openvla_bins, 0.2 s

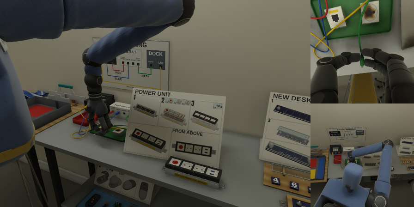R -268 139 1070, 1 92 39, 79 23 -57, 3, tips 0 -15 158, 15 7 160, -15 15 160. Base. Camera 593, 0 -92 -38

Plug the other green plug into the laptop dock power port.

128 110 131 128 174 148 0 128 130 127 128 126 128 128 126 128 128 128 128
